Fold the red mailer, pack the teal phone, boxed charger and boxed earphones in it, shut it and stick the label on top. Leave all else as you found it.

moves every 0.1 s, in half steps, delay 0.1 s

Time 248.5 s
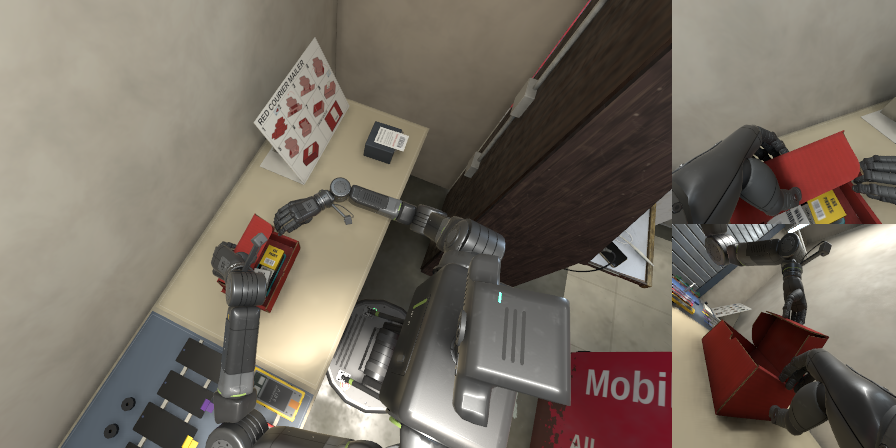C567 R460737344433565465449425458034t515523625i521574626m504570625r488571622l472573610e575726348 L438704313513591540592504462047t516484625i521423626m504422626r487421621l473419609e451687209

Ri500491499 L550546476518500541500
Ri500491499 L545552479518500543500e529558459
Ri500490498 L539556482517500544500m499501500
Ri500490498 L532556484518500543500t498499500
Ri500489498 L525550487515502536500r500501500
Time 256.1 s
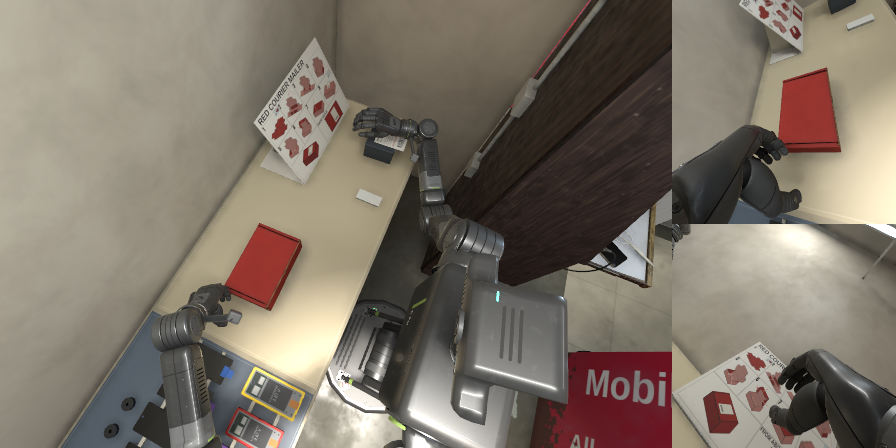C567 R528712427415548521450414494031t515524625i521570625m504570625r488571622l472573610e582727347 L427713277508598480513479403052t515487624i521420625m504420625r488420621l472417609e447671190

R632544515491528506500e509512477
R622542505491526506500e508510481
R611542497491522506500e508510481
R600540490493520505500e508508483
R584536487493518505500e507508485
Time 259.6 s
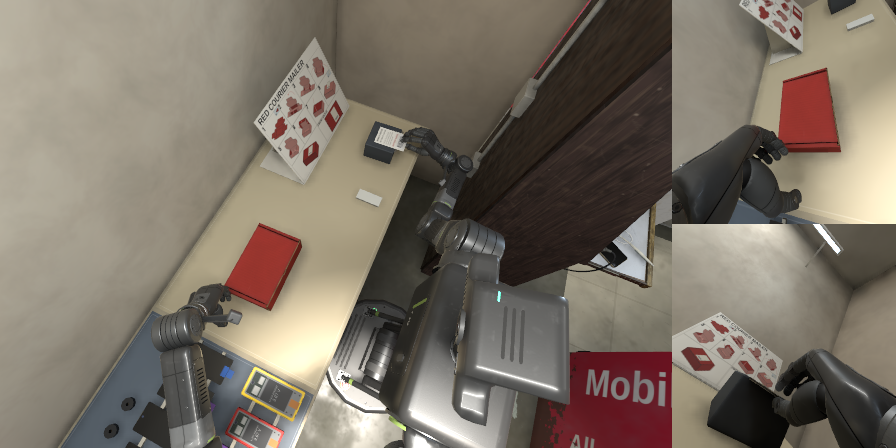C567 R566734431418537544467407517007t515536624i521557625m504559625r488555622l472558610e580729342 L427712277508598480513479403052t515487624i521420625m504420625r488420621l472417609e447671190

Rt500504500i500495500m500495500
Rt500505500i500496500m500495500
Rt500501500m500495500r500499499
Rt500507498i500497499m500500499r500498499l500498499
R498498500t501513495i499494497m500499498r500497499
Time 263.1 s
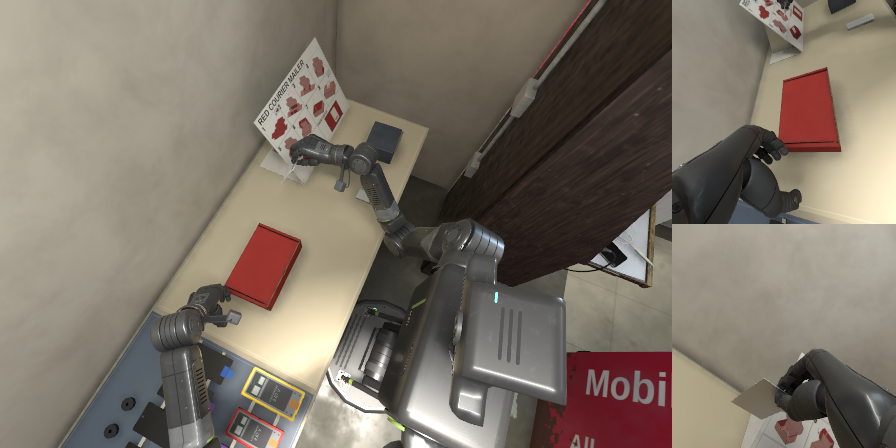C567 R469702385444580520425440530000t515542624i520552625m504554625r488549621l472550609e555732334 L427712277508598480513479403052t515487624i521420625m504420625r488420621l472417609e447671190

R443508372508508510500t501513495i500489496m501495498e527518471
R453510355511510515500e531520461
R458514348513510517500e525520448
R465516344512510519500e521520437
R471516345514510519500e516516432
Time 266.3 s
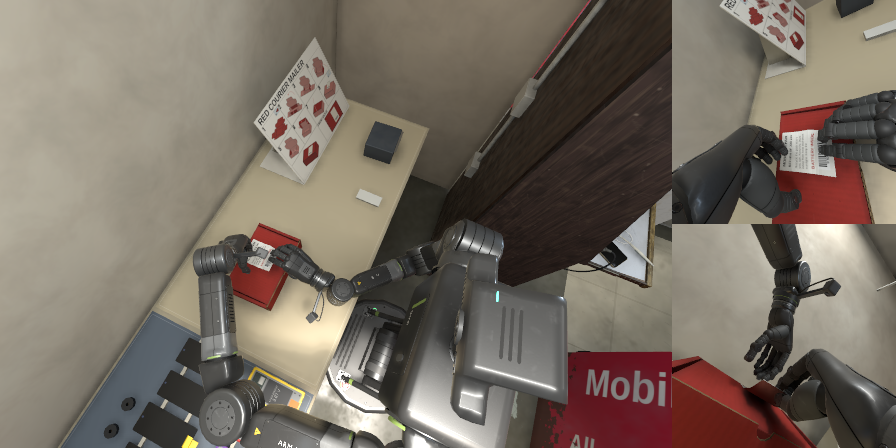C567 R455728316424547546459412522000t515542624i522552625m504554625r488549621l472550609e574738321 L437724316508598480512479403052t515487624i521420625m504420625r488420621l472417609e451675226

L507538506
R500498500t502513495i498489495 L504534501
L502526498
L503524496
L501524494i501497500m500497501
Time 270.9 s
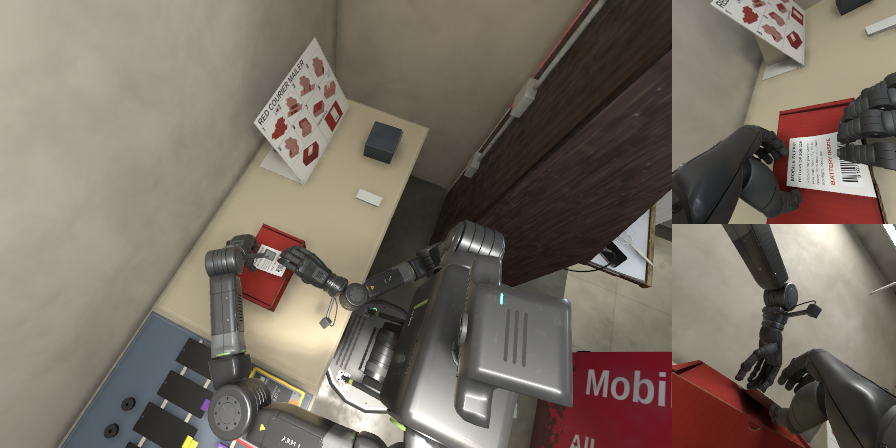C567 R464725312424546545459411522029t515525624i521569625m504568625r488569621l472571609e580738320 L438730318506598484512483402052t515487624i521420625m504419625r488420621l472417609e452679226

hold
hold
R494500501
R492502500
R492502498
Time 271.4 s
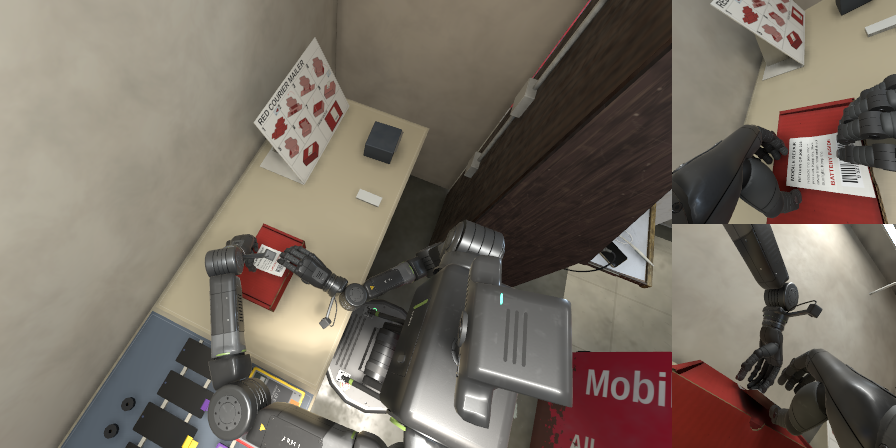C567 R463725312424546546459411522030t515524624i521569625m504568625r488569621l472571609e580738320 L438730318506598484512483402052t515487624i521420625m504419625r488420621l472417609e452679226

R494502499
hold
Rt500501500
Lm499492503
L496516489
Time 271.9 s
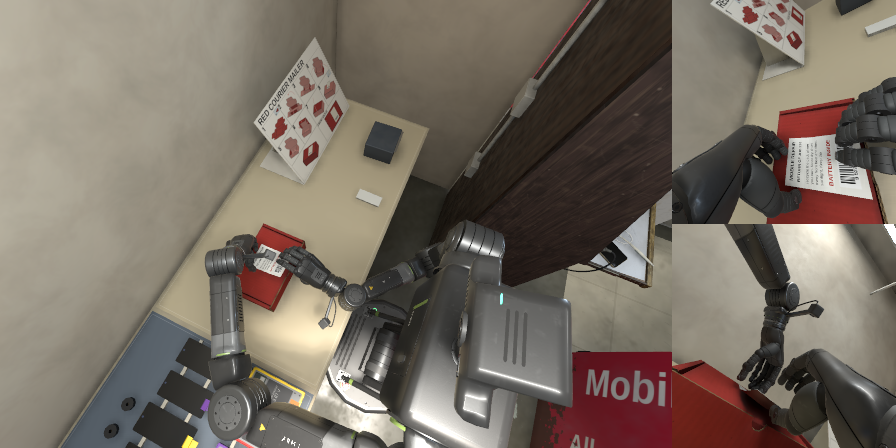C567 R463725312424546546459411522029t515525624i521569625m504568625r488569621l472571609e580738319 L438730318506598484512483402052t515487624i521420625m504419625r488420621l472417609e452679226

L496502489
L498492489493502496500e496482499
L502488488495508497500e496484499
L512488484496516499500m500496501
R500498500500502500500 L524492481498526500500m500500501
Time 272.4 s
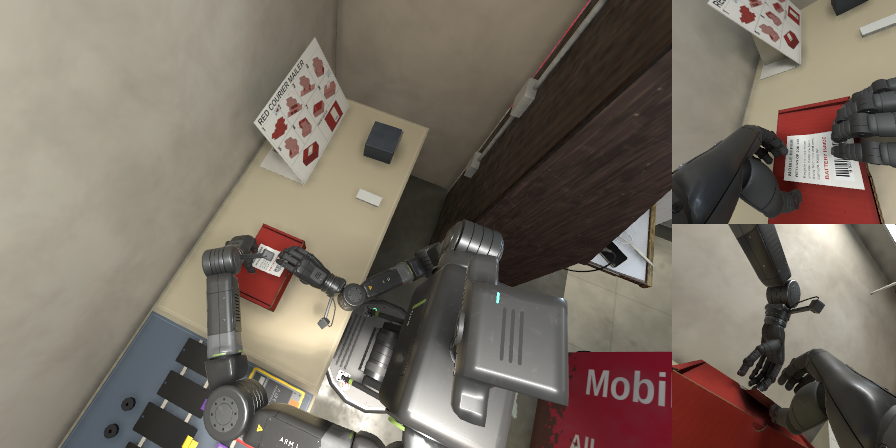C567 R462725312424546545459411522029t515525624i521569625m504568625r488569621l472571609e580738319 L439728316507598481507480402056t515487624i521420625m503412628r488420621l472417609e451676225

Rt500499500 L524502481498524500500m501506498
R502498498 L517516489498516500500m501507497
L507522495m501506497
L504522499
L512518492
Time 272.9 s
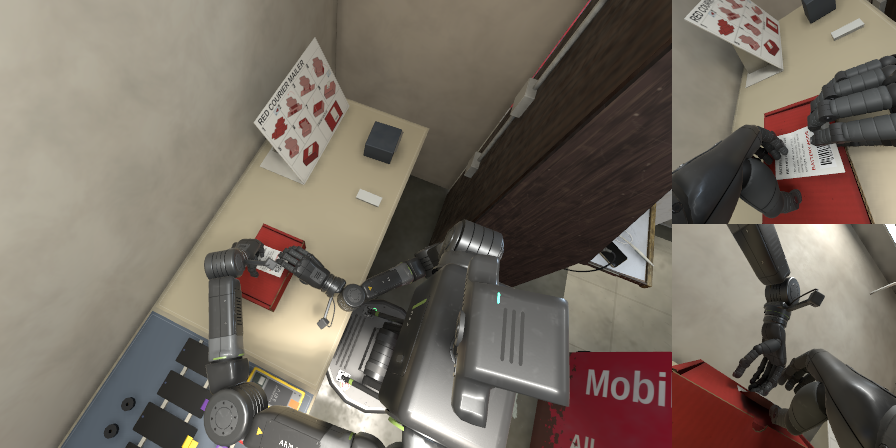C567 R462725312424546546459411522030t515524624i521569625m504568625r488569621l472571609e579738319 L442730314504598480496480402051t515487624i521421625m504421624r488420621l472417609e451678224

L522518484m500499501
Rt499500500 L533518480
L539520480m500498502
L537522481i502498501
L526524483m500497502
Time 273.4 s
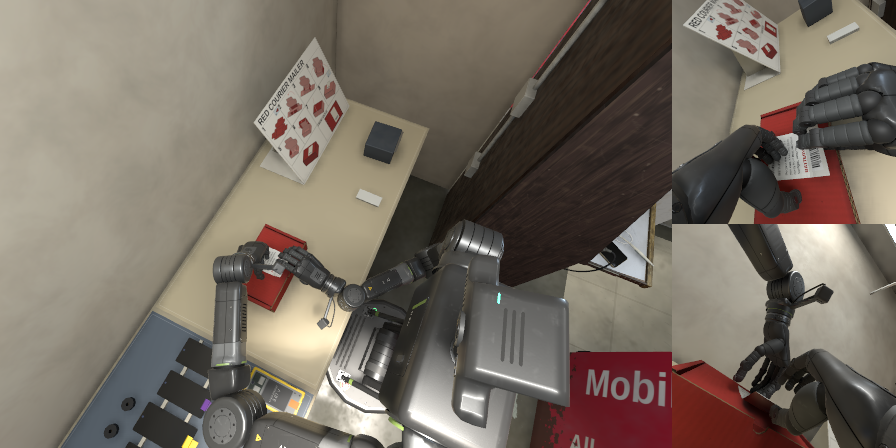C567 R462725312424546546459411522029t515524624i521569625m504568625r488569621l472571609e580738319 L448730311503598482497482402051t515487624i520421625m504421625r488420621l472417609e450680220

L519530488
Rt500501500 L515534489i503497501
L512536490m501496502
hold
Lm501495502
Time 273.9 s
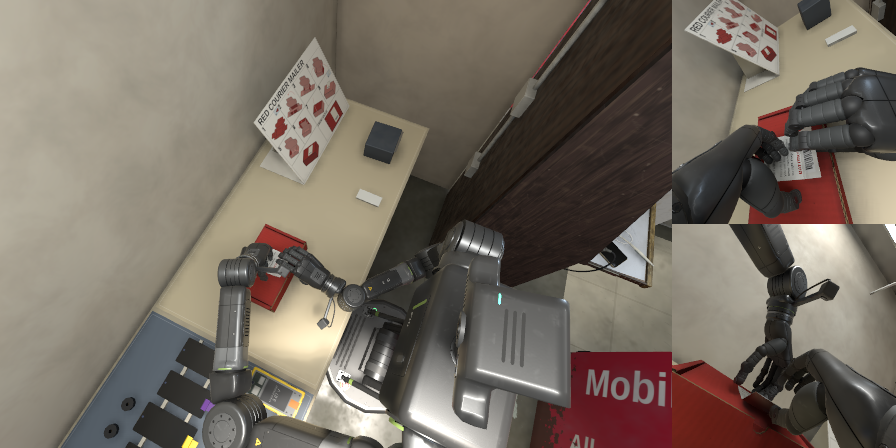C567 R463725312424546546459411522030t515524625i521569625m504568625r488569621l472571609e579738319 L449730311503599484497484401050t515487624i521422625m504422625r488420621l472417609e450680218

Li502495501m501494502
Li502494501
R502498500 Lm501493502
R509498498 Li502493501
R515498495 Lm501492502
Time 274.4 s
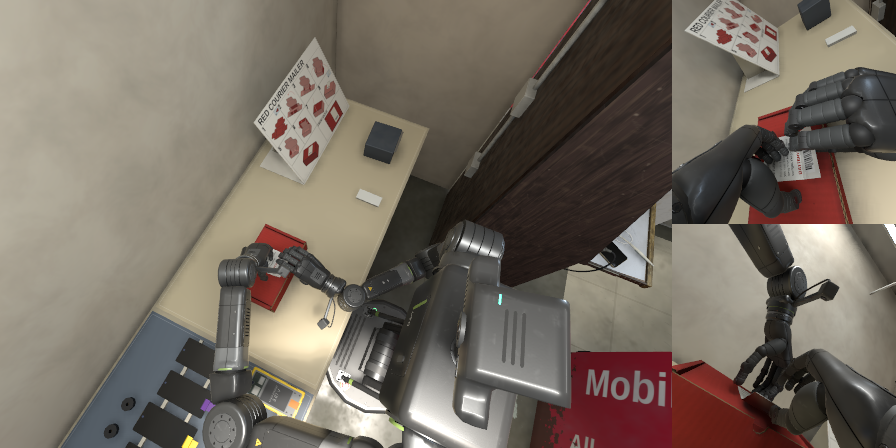C567 R463725312424546546459411522030t515523625i521569625m504568625r488569621l472571609e580738319 L449730311503599484497484401050t515487624i521422625m504422625r488420621l472417609e450680218

R520496492t500502499 Li502492501
R522494490t500503499 Lm501491502
R515496495 L508536489i501491501m501491502
R504500499 Lm501491502
L508536491
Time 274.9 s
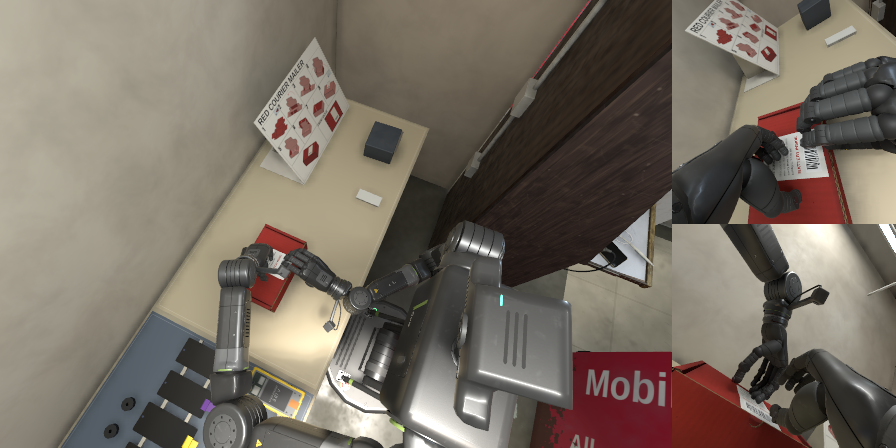C567 R467725310424546546459411522028t515525624i521569625m504568625r488569621l472571609e583738318 L449730311503599484497484401051t515487624i521421625m504420625r488420621l472417609e450681218

hold
Li502491500
Lm500492502
R499500504
R499500506 Li502491501m500492503
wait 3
R516490512498502498500 L508530491
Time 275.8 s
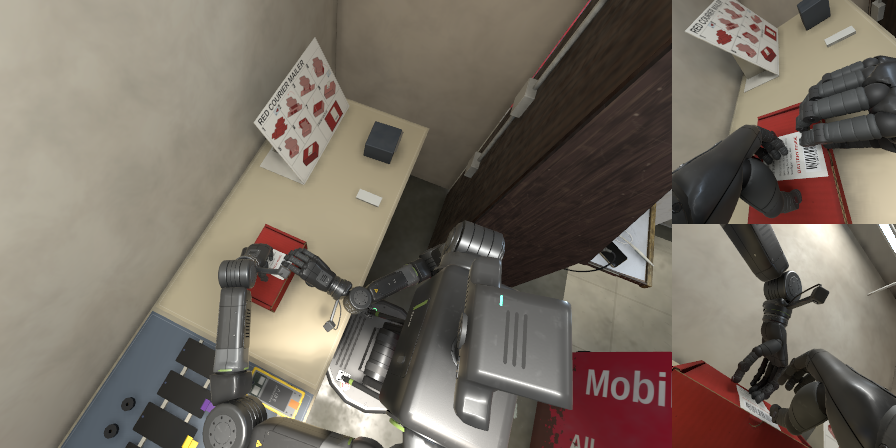C567 R467725311424546546459411522028t515525624i521569625m504568625r488569621l472571609e583738319 L449730311503599484497484401052t515487624i521420625m504419625r488420621l472417609e450681218

R533480525499506496500t500497500i500503500m500503500r500503500l500503500 L508524491i502490501
R539468555496506491500e533490527 L510520492490504498500m500493503
R531464586495506487500t500497500i500503500m500503500r500503500l500503500e526484550 L514520491490504498500
R518458620492504482500t500496500i500504500m500504500r500504500l500504500e514476581 L521520488i502495500
R506454638490502478500i500503500r500503500e501464604 L530520486i501497500m501496502
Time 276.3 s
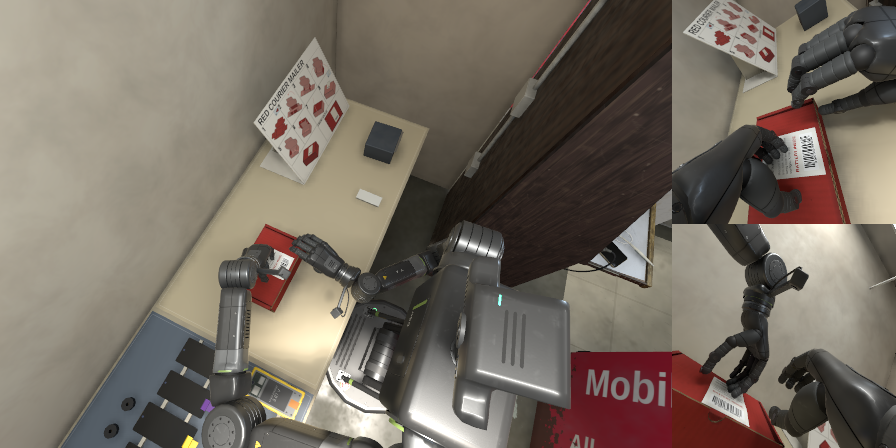C567 R474718326431554547453416527036t515521624i521572625m504572625r488573622l472575609e589735327 L450729310503598483496483402057t515487624i522414626m503416626r488420621l472417609e450680217

R497452640488500477500t500494500i500505500m500506500r500505500l500505500e486452618 L539520482i501500500m501497502
R491456629490498478500t500497500i500502500m500503500r500502500l500502500e480444616 L548520477i501501500m502498502
R489462610490500480500t500494500i500505500m500505500r500505500l501504500e481444602 L548520473i500503500m502498502e499504487
R490470588493500484500t500496500r500504500l500504500 L545518473i499505499m502498501
R491480551496500491500 L540516476i499505499
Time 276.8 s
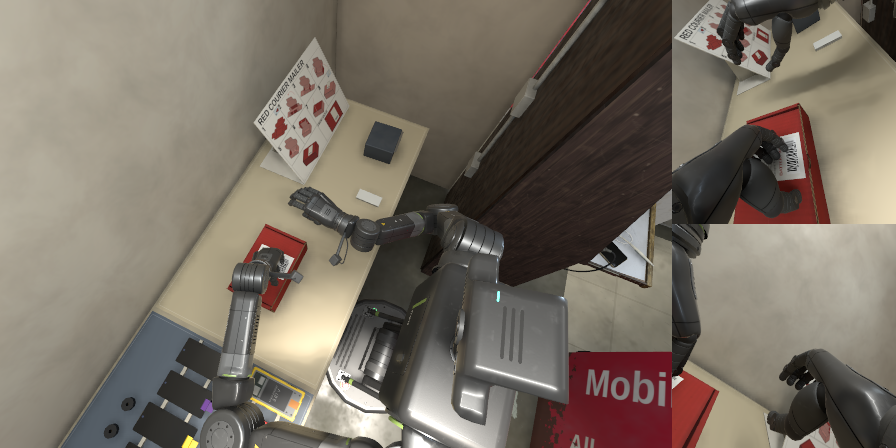C567 R473710353440568543440427533048t515515624i521578625m504578625r487578622l473580609e586725349 L458730307502598482496482402055t515487624i522415626m503418626r488420621l472417609e450681214

R496492520 L533514478m502498501
L522498484m502497502
L511480488i499501500m502497502
L501460488
L490444481498498498500m500501499
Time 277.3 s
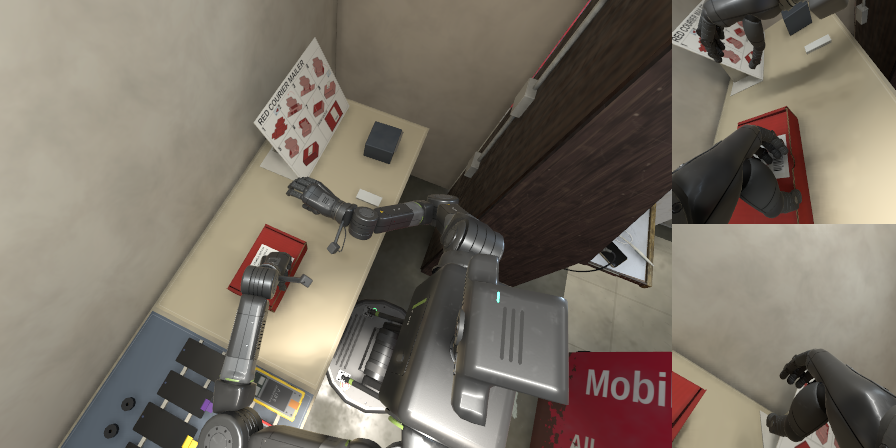C567 R472708358442570542438429533051t515513624i521580625m504580625r487581622l472583609e585720355 L463728303504598480495480402054t515487624i521419625m505416627r488420621l472417609e449680212

L473440453498494498500m499503498
L455438423500488500500
L440438397500486500500e490464400
R501498496 L436442388500484500500e498466393
L442450398500486500500e504468403
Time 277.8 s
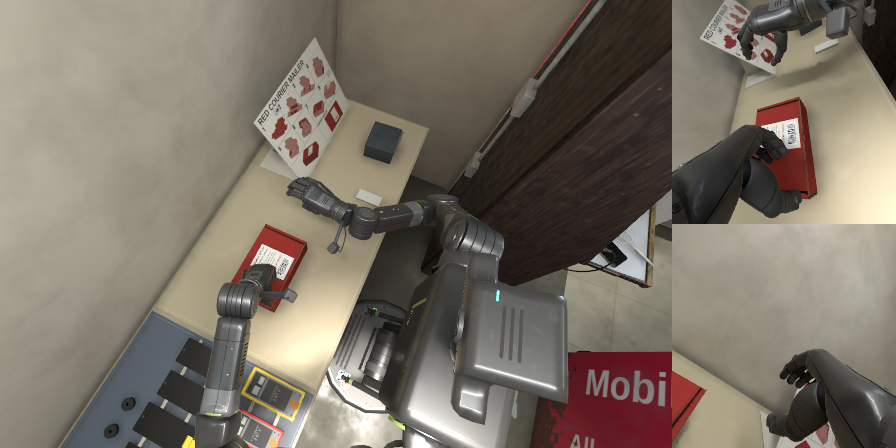C567 R472708357442570542438429533051t515513624i521580625m504580625r487581622l472583609e585721355 L452713286506598480503480402052t515487624i521420625m504419625r488420621l472417609e447672195

L454460417500488500500
L473476452
hold
hold
hold
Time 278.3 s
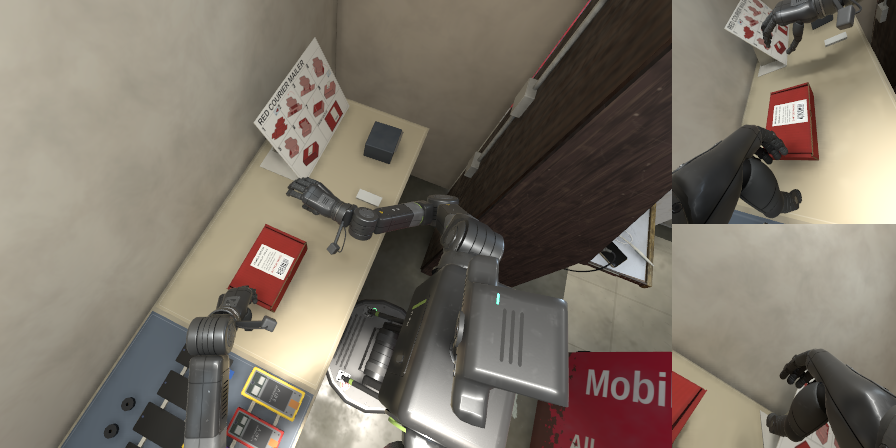C567 R472708357442570542438429533051t515513624i521580625m504580625r487581622l472583609e585721355 L446708275507598480509480402052t515487624i521420625m504419625r488420621l472417609e448669184

L500500500
hold
hold
R503498496
R503498495
hold
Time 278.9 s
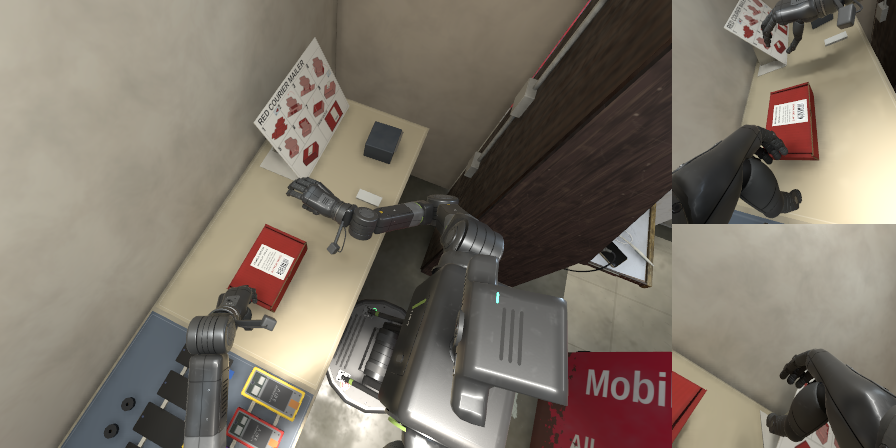C567 R472708357442570542438429533051t515513624i521580625m504580625r487581622l472583609e585721355 L446708275507598480509480402052t515487624i521420625m504419625r488420621l472417609e448669184

hold
hold
hold
hold
hold
